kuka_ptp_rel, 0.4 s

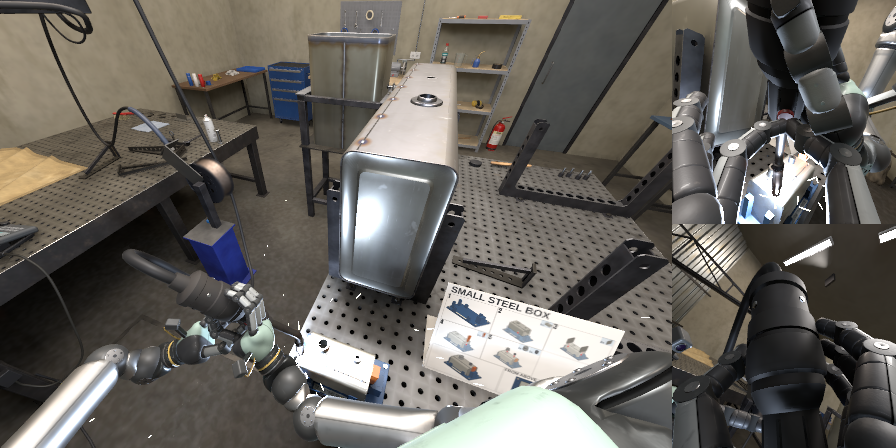R joints 6 9 -63 90 40 38 58, 484 105 397, 67 40 63, -2 -83 55, 66, tips 0 -42 144, 23 39 146, 0 41 146, -23 34 146. L joints 27 37 -43 70 -66 64 100, 470 90 306, -5 -96 27, -98 9 15, 0, tips 0 9 144, 23 -81 144, 0 -2 144, -23 -81 144. Torso joints 935. Base. Head -20 41. Camera 136 -27 870, 70 -26 -66, -34 -94 0

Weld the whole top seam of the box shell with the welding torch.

R: PTP_REL {A1 -0.48, A2 0.61, A3 0.10, A4 0.40, A5 0.08, A6 0.37, A7 0.17}
R: GRIP(50.7)
L: PTP_REL {A1 -0.65, A2 -0.36, A3 0.41, A4 0.47, A5 0.30, A6 -0.66, A7 0.12}
